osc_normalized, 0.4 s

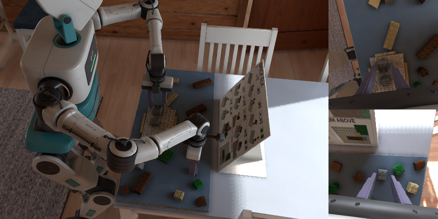R 537 -239 56, 0 0 -100, -20 -98 0, 46. L 384 75 65, 0 0 -100, 99 -11 0, 45. Base. Camera 438 -1028 1224, -1 68 -73, 100 3 1

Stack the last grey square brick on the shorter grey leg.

[0.000, 0.000, 0.000, 0.000, 0.000, 0.000, 0.28, 0.190, 0.155, 0.159, -0.001, -0.003, -0.218, 0.29, 0.000, 0.000, 0.000]
